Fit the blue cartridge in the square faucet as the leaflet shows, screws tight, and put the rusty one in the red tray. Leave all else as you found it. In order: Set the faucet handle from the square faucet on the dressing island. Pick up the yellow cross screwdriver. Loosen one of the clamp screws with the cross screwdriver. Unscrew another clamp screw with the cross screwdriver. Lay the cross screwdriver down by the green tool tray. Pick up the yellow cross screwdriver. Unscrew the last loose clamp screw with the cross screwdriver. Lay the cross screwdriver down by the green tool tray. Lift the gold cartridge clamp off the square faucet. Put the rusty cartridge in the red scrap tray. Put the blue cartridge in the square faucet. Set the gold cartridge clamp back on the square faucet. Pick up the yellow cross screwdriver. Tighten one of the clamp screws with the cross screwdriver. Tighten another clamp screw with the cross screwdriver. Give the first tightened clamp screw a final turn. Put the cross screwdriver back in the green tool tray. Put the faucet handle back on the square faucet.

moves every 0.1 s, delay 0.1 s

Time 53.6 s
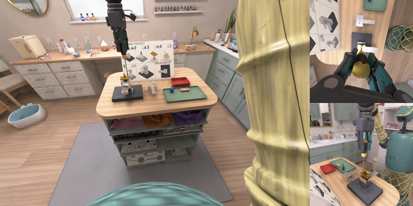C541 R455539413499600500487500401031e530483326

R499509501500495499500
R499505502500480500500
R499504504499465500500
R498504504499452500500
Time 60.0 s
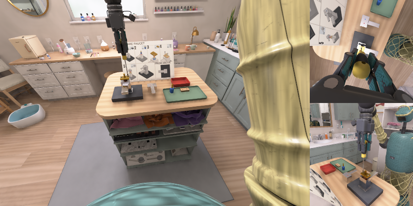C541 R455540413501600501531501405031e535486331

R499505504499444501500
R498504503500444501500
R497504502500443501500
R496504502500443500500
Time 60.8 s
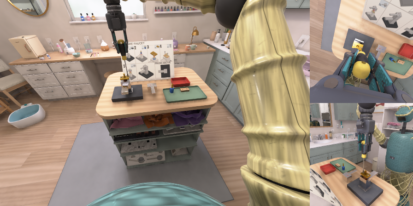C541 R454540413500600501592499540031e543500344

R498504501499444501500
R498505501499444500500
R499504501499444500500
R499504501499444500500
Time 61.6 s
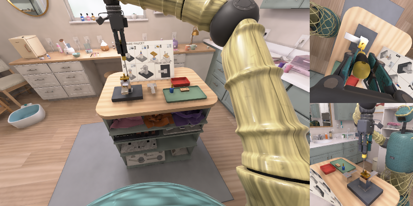C541 R454541412500600501454499589031e547513353

R500504502499446500500
R500504503499446500500
R500504503500446500500
R500504503500453500500
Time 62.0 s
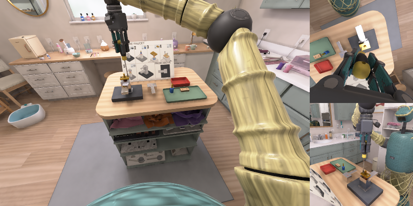C541 R454541412500600500408500538031e547517355

R500504503500473500500
hold
hold
hold
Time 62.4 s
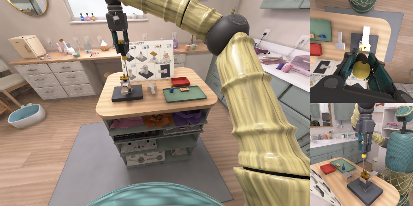C541 R455541412499600500400499505031e548520357

hold
R498500502e525493496
R498496502500503499500e524487492
R498495502500522499500
R497497502500542499500
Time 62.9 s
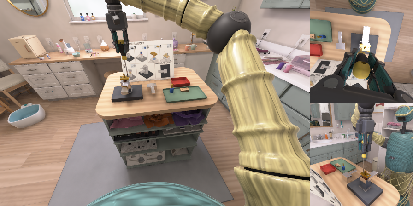C541 R455540412500600500400500507031e547517355

R497500502500551500500
R498502503500552500500
R498501503500553500500
R498501502500553500500
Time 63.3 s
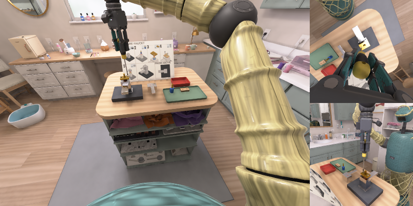C541 R454539412500600500428500569031e547512352

R497501503500553500500
R498501503500553500500
R498501503500553500500
R498501503500554500500
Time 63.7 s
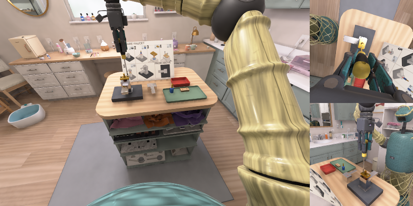C541 R454539412500600500500500600031e545506348

R499501503499556499500
R499501504499555499500
R499501504500556500500
R500501503501555500500
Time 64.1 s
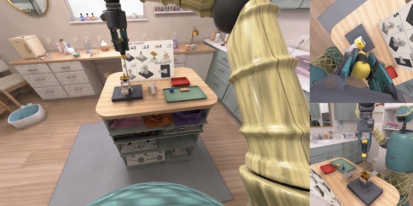C541 R454539413500600499580500560031e542499343

R500501502500555499500e519478482
R500501502500556499500
R499501503500556499500
R500500502500556500500
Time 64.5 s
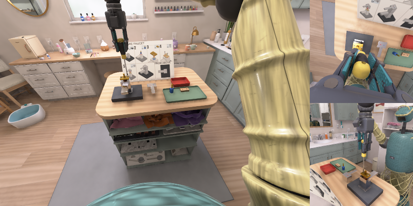C541 R454539413500600500598500481031e538492337

R501501502500555500500
R501501502500555499500
R500501502500555499500
R499501501500555499500
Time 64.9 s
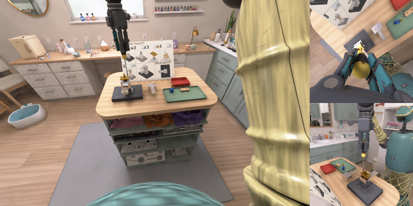C541 R455539413500600500552500415031e534486330

R499501501500549499500e516485485
R499501501500539500500e526493496
R499504502500525500500
R500509503
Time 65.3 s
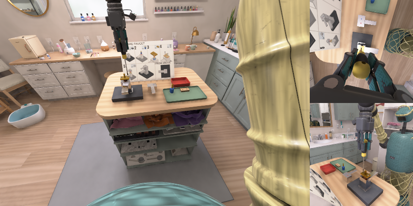C541 R455538413500600500489500401031e532484328

R499508502500494500500
R498505502500480500500e529498501
R497503503500465500500e532501505
R497503503500453500500
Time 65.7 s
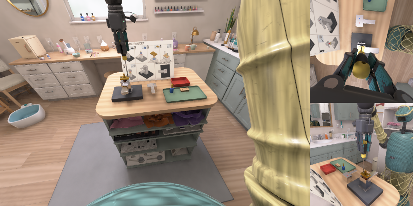C541 R455540413500600500505500400031e533485330

R498503504500446501500
R499503504499444501500
R498503504499444501500
R498503503500444501500
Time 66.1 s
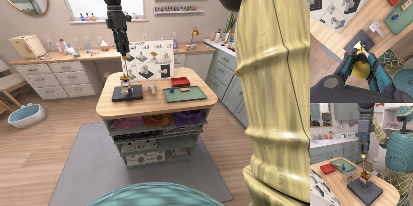C541 R455540413501600500575500433031e539492337

R497503502500444501500
R497503502499444501500
R497503502499444501500
R498503501499444501500
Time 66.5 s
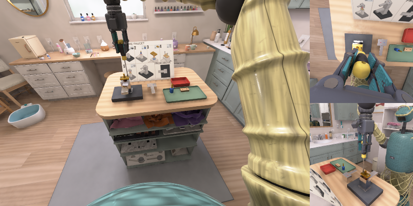C541 R454540413501600501599499511031e542499343

R498503501499444501500
R499503501499443501500
R499503501499445500500
R499503501499447500500
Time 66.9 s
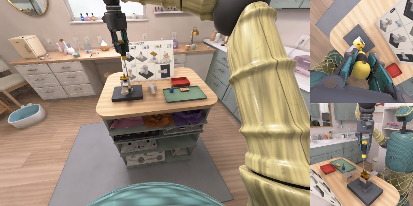C541 R454541413500600501558499581031e545505348

R499504501499447500500
R499504502499447500500
R499504502499447500500
R500504502499447500500
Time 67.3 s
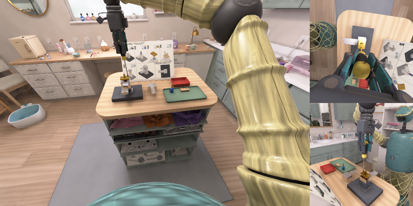C541 R454541412500600501483499599031e546512352

R500504502499447500500
R500504502500447500500
R500504502500448500500
R500504502500447500500
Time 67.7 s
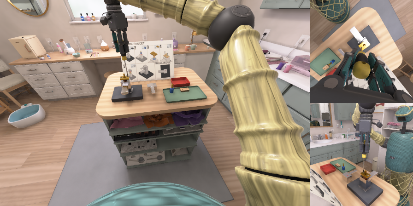C541 R454541412500600501418499557031e548517355

R500504503499452500500
R499504503499471500500
R499504502500489499500
hold
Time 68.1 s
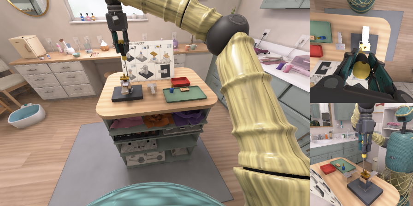C541 R455541412499600500400499507031e548520356

hold
R498500503e524494496
R498496503499505499500e523489493
R498495502500523499500e524486491
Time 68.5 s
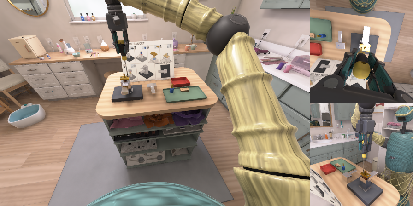C541 R455540412500600500400500505031e547518355

R497497501501542500500
R497501502500551500500
R498502503499553500500
R498501503500553500500
